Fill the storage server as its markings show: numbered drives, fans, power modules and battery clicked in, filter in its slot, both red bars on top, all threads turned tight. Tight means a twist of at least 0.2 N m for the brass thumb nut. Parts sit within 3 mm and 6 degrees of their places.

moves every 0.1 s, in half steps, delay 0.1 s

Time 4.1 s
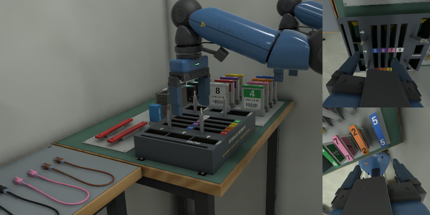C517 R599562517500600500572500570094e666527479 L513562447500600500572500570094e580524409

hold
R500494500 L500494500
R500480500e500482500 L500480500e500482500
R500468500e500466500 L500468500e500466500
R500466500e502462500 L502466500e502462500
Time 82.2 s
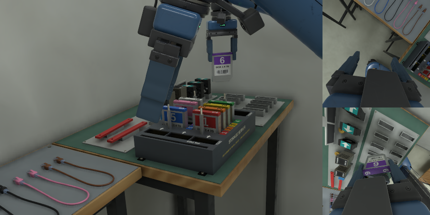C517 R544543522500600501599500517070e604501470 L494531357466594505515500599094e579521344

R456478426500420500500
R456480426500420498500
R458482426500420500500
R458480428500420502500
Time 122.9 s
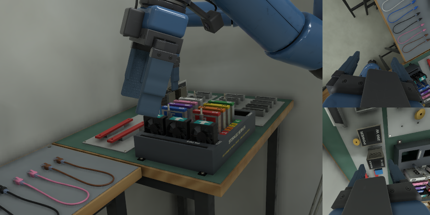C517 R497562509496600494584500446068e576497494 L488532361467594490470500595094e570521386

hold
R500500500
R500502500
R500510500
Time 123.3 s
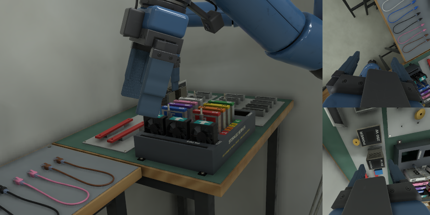C517 R497563509496600494584500446068e576497494 L488532361467594490470499595094e570521386

R498518500
R498526500
R500532498
R500530498
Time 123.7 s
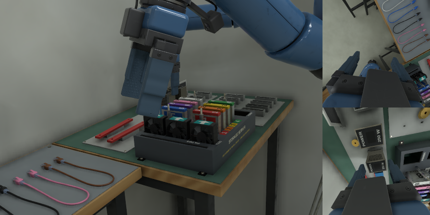C517 R496568508496600494584500446068e575496494 L488532361467594490470499595094e570521386

R500520500
R500510500
hold
hold
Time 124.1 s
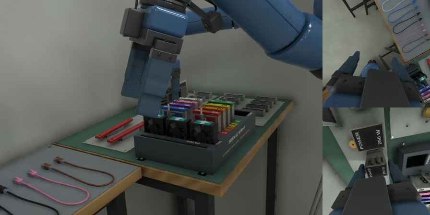C517 R496571508496600494584500446068e575495494 L488532361467594490470499595094e570521386

R500498500500500500460
R500500500500500498460
R500500500500500500460
hold
R502500500500500500460
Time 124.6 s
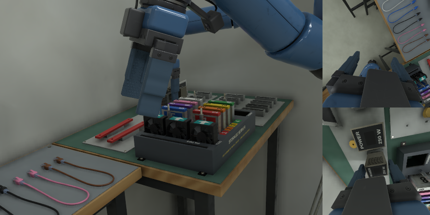C517 R496571508496600494584500446058e574495494 L488532361467594490470499595094e570521386

R502502502500500500490
R500500500500500500490
R500488500500500498490
R502470500
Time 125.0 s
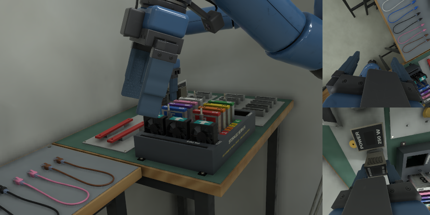C517 R496571508496600494584500446054e575496494 L488532361467594490470499595094e570522386

R510442492
R526426480
R554432460500500500500
R576448444
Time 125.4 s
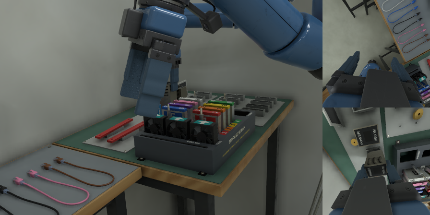C517 R500559506497600494584500446054e582503491 L488532361468594490470500595094e570521386

R588464434
R590476432
R590486432
R592492432
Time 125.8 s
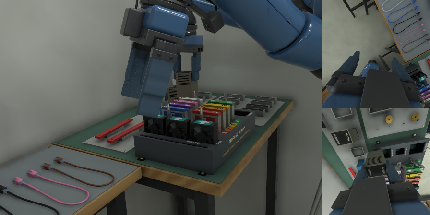C517 R519552491496600494584500446054e600514484 L488532361468594490470499595094e570521386

R592496434500500502500
R590498434
R586502436
R576506442498500500500
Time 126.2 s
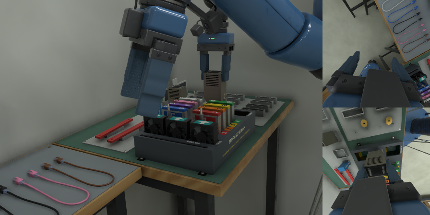C517 R539551477495600495584501446054e619520479 L488532361468594490470500595094e570521386

R552514462
R524520480500500496500
R508514492
hold
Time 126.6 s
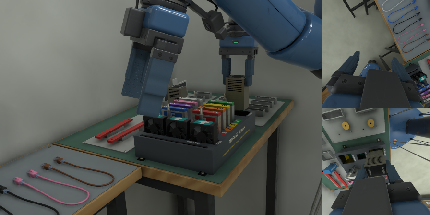C517 R548555470497600494584500446054e626521479 L488531361467594490470499595094e570521386

hold
hold
R502502500
R502508498
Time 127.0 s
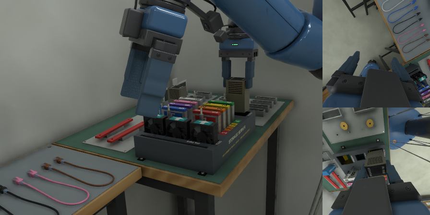C517 R548555470497600494584500446054e626521479 L488532361468594490470500595094e570521386

R500512498
R500514500500500502500
R500518500
R500524500
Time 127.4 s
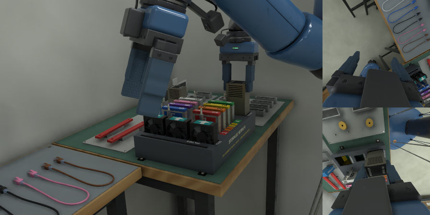C517 R548558470496600494584500446054e628521479 L488532361468594490470499595094e570521386

R502530500
R502534500
R500502500
hold
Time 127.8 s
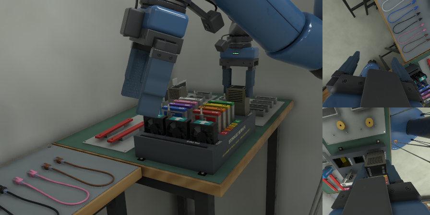C517 R548561470496600494584500446054e628521479 L488532361467594490470499595094e570521386

hold
hold
hold
R500482500
R500470500
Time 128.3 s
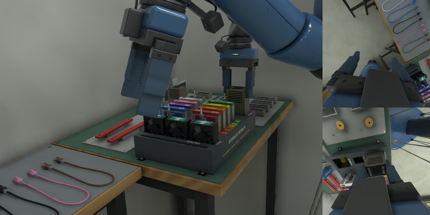C517 R548561470496600494584500446054e628521479 L488532361467594490470499595094e570521386

R500466500
R500468498
R500480498
R500492500
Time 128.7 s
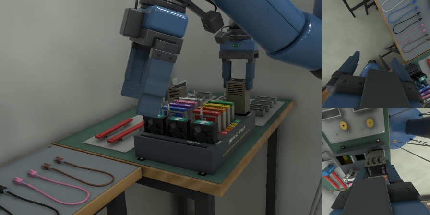C517 R548555470496600494584501446054e626521479 L488532361467594490470499595094e570521386

hold
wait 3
R502498498
hold
hold
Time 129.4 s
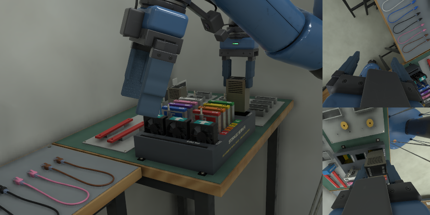C517 R548555470496600494584500446054e626521479 L488532361467594490470499595094e570521386

hold
R500500500
R500504500
R500508502
R500508502
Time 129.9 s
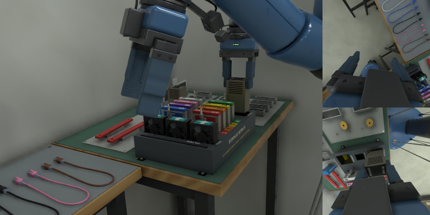C517 R548556470496600494584500446054e627521479 L488532361467594490470499595094e570521386

R500508500
R500508500
R502508500500500498500
R502508500
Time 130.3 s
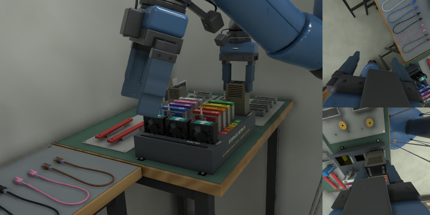C517 R548558470496600494584500446054e627521479 L488532361467594490470499595094e570521386

R500508500
R500510500
R500510500
R502508500
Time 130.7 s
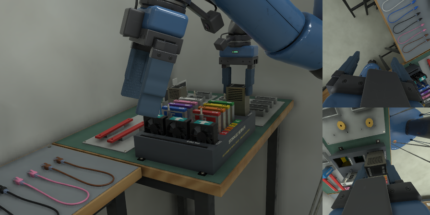C517 R548561470497600494584500446054e627521479 L488532361467594490470499595094e570521386

R502508498
R500508498
R500508500
R500506500
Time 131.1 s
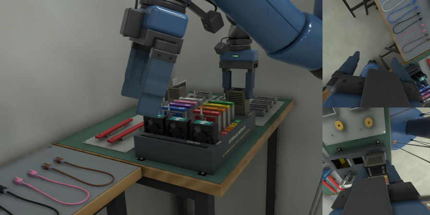C517 R548563470497600494584500446054e628521479 L488532361467594490470499595094e570521386

R500504500
R500504500
hold
hold
R500514500
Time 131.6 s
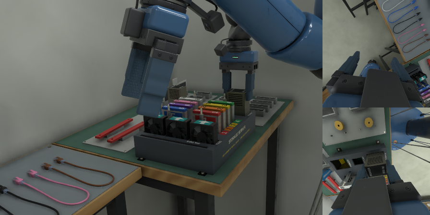C517 R548563470497600494584500446054e628521479 L488532361467594490470499595094e570521386

R500526500
R500532500
R500534500
R500540500
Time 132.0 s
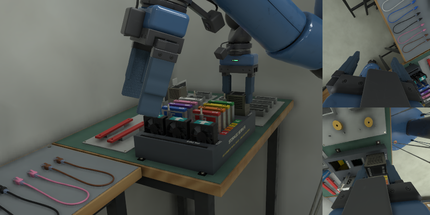C517 R548566470497600495584500446054e628521479 L488531361467594490470499595094e570521386

R500538500
R500528500
hold
hold
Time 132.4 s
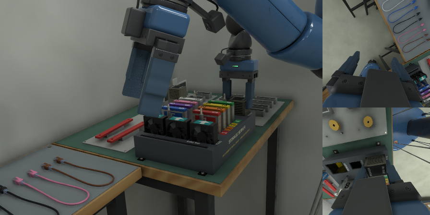C517 R548569470497600495584500446054e629521479 L488531361467594490470499595094e570521386

R500516500
R500510500
R500506500
R500502500500500500510
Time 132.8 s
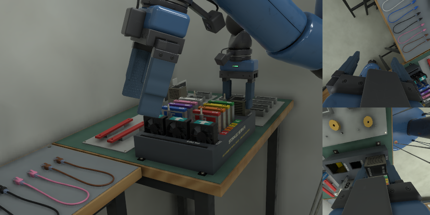C517 R548569470497600495584500446054e629522479 L488532361467594490470499595094e570522386

hold
hold
hold
R500498500
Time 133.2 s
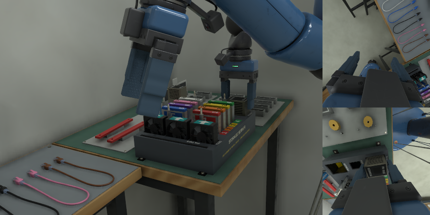C517 R548570470497600495584500446064e629522479 L488532361467594490470499595094e570522386

R500486500
R500470500
R496446504
R490430514500500500504
